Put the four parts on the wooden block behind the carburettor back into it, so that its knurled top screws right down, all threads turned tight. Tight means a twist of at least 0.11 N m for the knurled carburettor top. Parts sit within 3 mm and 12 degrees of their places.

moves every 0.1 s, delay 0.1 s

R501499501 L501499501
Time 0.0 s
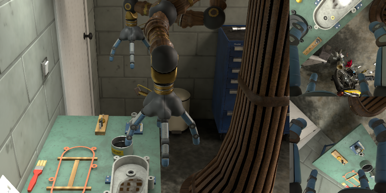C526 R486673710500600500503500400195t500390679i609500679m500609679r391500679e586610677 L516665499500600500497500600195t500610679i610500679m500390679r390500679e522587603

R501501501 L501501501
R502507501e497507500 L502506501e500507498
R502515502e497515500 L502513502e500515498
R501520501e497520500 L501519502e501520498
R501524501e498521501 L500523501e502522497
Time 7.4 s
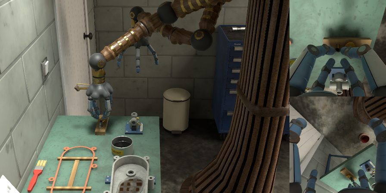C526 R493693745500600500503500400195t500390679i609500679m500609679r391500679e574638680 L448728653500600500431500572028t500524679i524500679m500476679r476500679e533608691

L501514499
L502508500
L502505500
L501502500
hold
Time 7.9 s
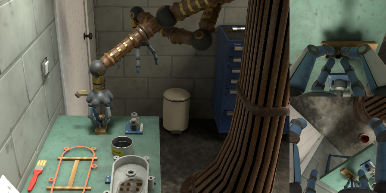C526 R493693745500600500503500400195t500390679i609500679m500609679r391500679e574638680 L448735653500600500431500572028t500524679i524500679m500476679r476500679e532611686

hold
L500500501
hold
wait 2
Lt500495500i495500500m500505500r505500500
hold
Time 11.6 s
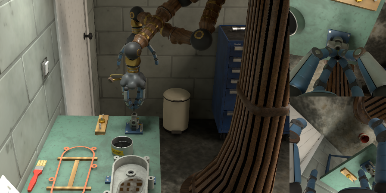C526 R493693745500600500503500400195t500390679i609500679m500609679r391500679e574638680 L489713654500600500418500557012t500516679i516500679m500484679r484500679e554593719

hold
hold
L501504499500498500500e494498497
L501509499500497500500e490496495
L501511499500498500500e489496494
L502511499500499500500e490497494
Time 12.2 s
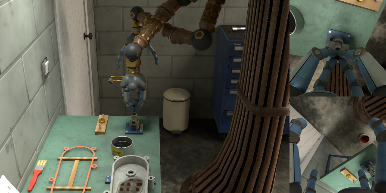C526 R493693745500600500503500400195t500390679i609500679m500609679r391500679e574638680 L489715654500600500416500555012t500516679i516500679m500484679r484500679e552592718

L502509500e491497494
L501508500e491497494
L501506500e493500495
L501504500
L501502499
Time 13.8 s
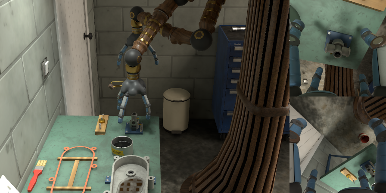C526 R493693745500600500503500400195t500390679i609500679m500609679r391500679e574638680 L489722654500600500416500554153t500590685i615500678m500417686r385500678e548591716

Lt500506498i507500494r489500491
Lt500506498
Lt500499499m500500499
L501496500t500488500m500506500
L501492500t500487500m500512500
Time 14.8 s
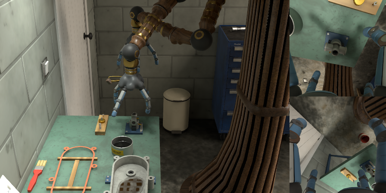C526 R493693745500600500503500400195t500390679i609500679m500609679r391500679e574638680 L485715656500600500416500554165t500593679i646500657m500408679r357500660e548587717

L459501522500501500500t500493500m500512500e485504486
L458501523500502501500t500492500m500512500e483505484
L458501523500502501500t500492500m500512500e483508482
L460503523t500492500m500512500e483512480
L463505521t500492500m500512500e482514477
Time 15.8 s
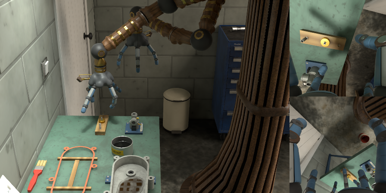C526 R493693745500600500503500400195t500390679i609500679m500609679r391500679e574638680 L448723676501600499418502557106t500570679i646500657m500444679r357500660e534597700

L502505499t500488500m500512493
L501503500t500487499m500512489
L501502500t500487499m500511486
Lt500487496m500512490
Lt500488492m500511495
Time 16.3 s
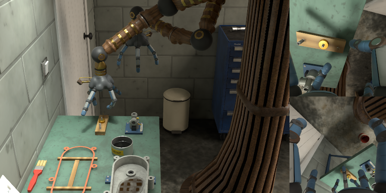C526 R493693745500600500503500400195t500390679i609500679m500609679r391500679e574638680 L448726677500600500418500557069t500551679i646500657m500463668r357500660e534600698

Lt500490490m500511499
Lt500488488m500512500
Lt500488491m500506499
Lt500491495m500506499
Lt500494498
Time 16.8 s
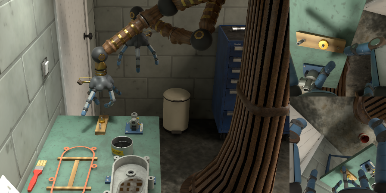C526 R493693745500600500503500400195t500390679i609500679m500609679r391500679e574638680 L448726676500600500418500557033t500532664i646500657m500479663r357500660e534600698

L501500499t500496500m500502500
L501504499t500496500
L502510499t500495500
L502517499t500495500
L502522500t500497500e495515483
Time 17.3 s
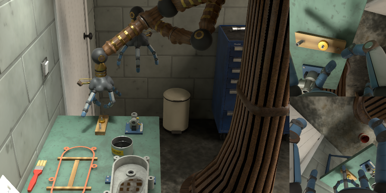C526 R493693745500600500503500400195t500390679i609500679m500609679r391500679e574638680 L448729676500600500418500557023t500524663i646500657m500481663r357500660e534601697

L502519500t500499499i498500502m500504498r498500498
L501513500t500498500i500500501m500501500r497500497
L502508500t500498499i499500501m500502499r498500498
L502504499t500496498i495500504m500504497r500499500
L501502499t500499500i499500500m500498500r495500496
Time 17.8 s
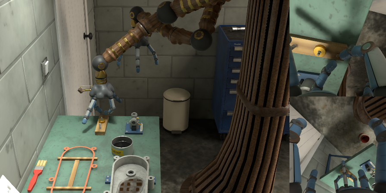C526 R493693745500600500503500400195t500390679i609500679m500609679r391500679e574638680 L448738677500600500418501557017t500520663i646500657m500483662r357500661e533607691

L501501500i505500496m500498501
Li503500497r496500496
Li503500497
Li505500496
Li505500496
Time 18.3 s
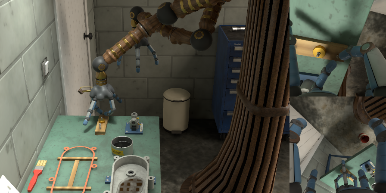C526 R493693745500600500503500400195t500390679i609500679m500609679r391500679e574638680 L448739677500600500418500557017t500518662i640500663m500482662r354500657e533608691

Lt500498500i507500494m500502500
Lt500496500m500504500
Lt500495500
Lt500495500m500505500
Lt500495500m500505500
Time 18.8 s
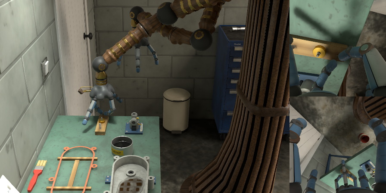C526 R493693745500600500503500400195t500390679i609500679m500609679r391500679e574638680 L448739677500600500418500557012t500516662i645500658m500484663r354500657e533608691

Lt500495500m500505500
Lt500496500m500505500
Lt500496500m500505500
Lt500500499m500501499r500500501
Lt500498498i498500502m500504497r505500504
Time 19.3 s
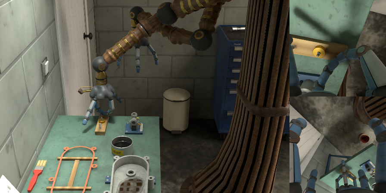C526 R493693745500600500503500400195t500390679i609500679m500609679r391500679e574638680 L448739677500600500418500557000t500508663i646500658m500491663r354500657e533608691

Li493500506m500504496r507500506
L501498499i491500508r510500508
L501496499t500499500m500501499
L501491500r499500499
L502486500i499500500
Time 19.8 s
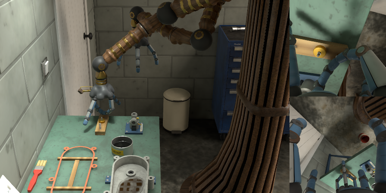C526 R493693745500600500503500400195t500390679i609500679m500609679r391500679e574638680 L448739676500600500418500557000t500508662i638500665m500492662r367500668e533608691

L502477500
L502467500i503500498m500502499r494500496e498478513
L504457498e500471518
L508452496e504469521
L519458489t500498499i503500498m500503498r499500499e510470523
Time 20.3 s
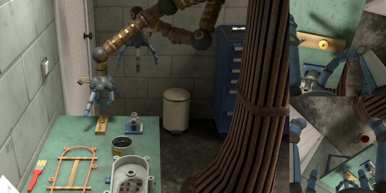C526 R493693745500600500503500400195t500390679i609500679m500609679r391500679e574638680 L448724676499600500418499557000t500508662i634500667m500492662r364500666e534597700

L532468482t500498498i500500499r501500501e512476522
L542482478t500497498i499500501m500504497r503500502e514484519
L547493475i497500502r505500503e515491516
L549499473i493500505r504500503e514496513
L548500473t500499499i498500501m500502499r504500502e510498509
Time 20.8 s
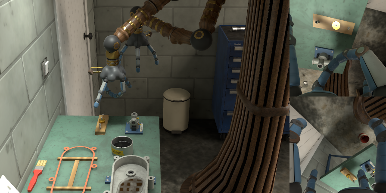C526 R493693745500600500503500400195t500390679i609500679m500609679r391500679e574638680 L466709667499600500418499557000t500508662i636500666m500492662r366500667e543584714

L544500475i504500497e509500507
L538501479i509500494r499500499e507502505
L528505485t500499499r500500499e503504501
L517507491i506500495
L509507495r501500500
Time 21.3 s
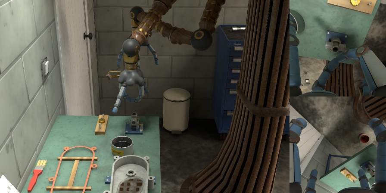C526 R493693745500600500503500400195t500390679i609500679m500609679r391500679e574638680 L488710655499600500418499557000t500508662i634500667m500492662r369500669e548583719

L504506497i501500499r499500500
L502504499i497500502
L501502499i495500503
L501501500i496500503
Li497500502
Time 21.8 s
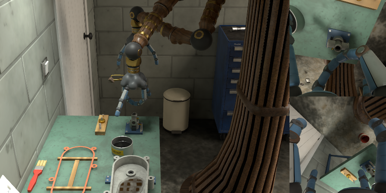C526 R493693745500600500503500400195t500390679i609500679m500609679r391500679e574638680 L490713654500600500418500557000t500508662i634500667m500492662r369500669e548585718

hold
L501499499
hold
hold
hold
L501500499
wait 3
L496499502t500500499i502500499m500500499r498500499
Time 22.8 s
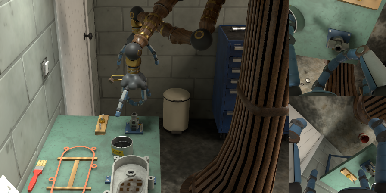C526 R493693745500600500503500400195t500390679i609500679m500609679r391500679e574638680 L490714654500600500418500557000t500508662i631500669m500492662r369500669e548585718

L490499506t500504500i507500495m500496500r493500495
L481499511t500509500i512500490m500491500r488500491
L471499516t500509501i513500490m500490501r488500490
L463500521
L457500524e484504486
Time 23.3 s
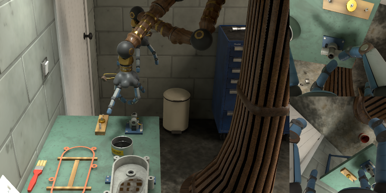C526 R493693745500600500503500400195t500390679i609500679m500609679r391500679e574638680 L479714660501600500418501557013t500517663i644500659m500484662r357500660e546585716

L455499525t500501500r498500498e483504484
L455499525e483507482
L459501523e484511480
L464506520e483514477
L476515514e486518477
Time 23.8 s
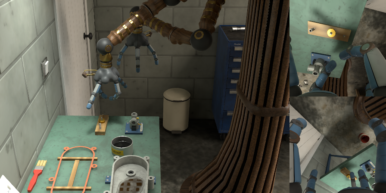C526 R493693745500600500503500400195t500390679i609500679m500609679r391500679e574638680 L454715673501600499418501557017t500519663i646500657m500481663r354500657e538589708

L486522508e490521479
L495522503e494518484
L500516500e495513488
L502509500
L502506500
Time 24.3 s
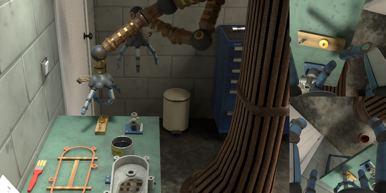C526 R493692745500600500503500400195t500390679i609500679m500609679r391500679e574638680 L448725676501600500418501557017t500519663i646500657m500481663r354500657e533598699

L502504500
hold
hold
hold
L502504499
L502511499
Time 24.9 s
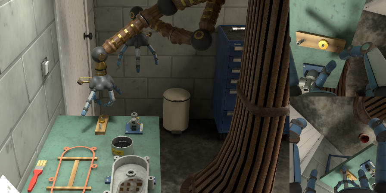C526 R493693745500600500503500400195t500390679i609500679m500609679r391500679e574638680 L448726677500600500418500557017t500519663i646500657m500481663r354500657e533599698

L501518499
L501521500
L502519499
L501513499
L501508500
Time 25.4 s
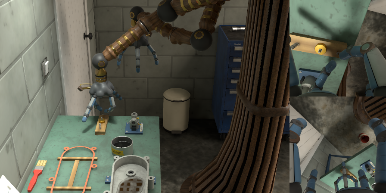C526 R493693745500600500503500400195t500390679i609500679m500609679r391500679e574638680 L448736677501600500418501557017t500519663i646500657m500481663r354500657e533606693

L501505500
hold
L501501499
hold
hold
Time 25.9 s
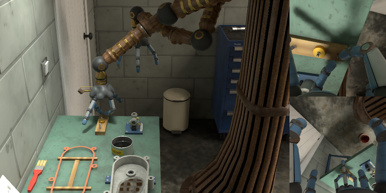C526 R493693745500600500503500400195t500390679i609500679m500609679r391500679e574638680 L448739677500600500418500557017t500519663i646500657m500481663r354500657e533609690

hold
hold
hold
L502498500
hold
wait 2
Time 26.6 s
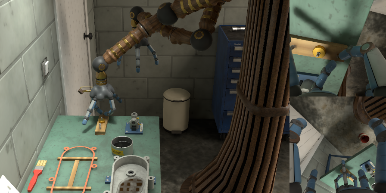C526 R493693745500600500503500400195t500390679i609500679m500609679r391500679e574638680 L448739677500600500418500557017t500519663i646500657m500481663r354500657e533609691

Lt500495500m500505500
hold
Lt500495500m500505500
Lt500495500m500505500
Lt500495500m500505500
Lt500495500m500505500
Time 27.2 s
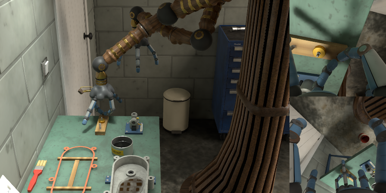C526 R493693745500600500503500400195t500390679i609500679m500609679r391500679e574638680 L448739677500600500418500557005t500512663i646500657m500487663r354500657e533609691

Lt500495500m500506500
Lt500499499i499500501m500502498r500500501
Lt500498497i496500503m500505496r504500504
Lt500498497i493500506m500505495r508500506
Lt500497498i493500506m500504497r508500506
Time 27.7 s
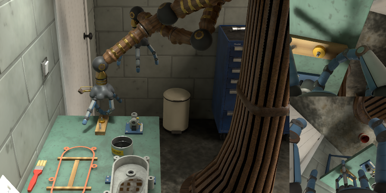C526 R493693745500600500503500400195t500390679i609500679m500609679r391500679e574638680 L448739677500600500418500557000t500508662i644500660m500492662r356500659e533609691

Li492500506r508500506
Li492500506r508500506
Li492500506m500504498r508500505
Li492500505r508500505
Li493500504r508500505
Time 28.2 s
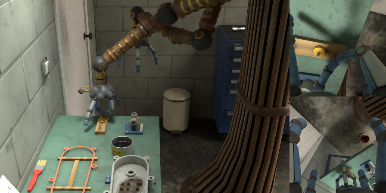C526 R493693745500600500503500400195t500390679i609500679m500609679r391500679e574638680 L448739677500600500418500557000t500507662i633500668m500492662r369500669e533609691

hold
L501499500i495500503r506500504
L501498500i494500503r505500503
L502496500
L502494500e496496498
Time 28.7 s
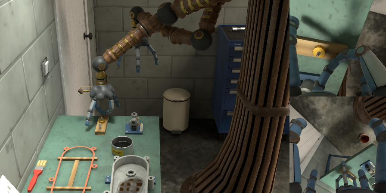C526 R493693745500600500503500400195t500390679i609500679m500609679r391500679e574638680 L448739677500600500418500557000t500507662i623500674m500492662r377500674e533608691

L501493500
L501493499
L502495499
hold
hold
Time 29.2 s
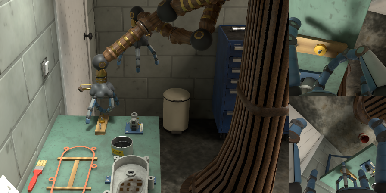C526 R493693745500600500503500400195t500390679i609500679m500609679r391500679e574638680 L448736677500600500418500557000t500507662i621500674m500492663r379500674e533606693

hold
L501497500
L501496500
L501496500
L502497499
L502497499
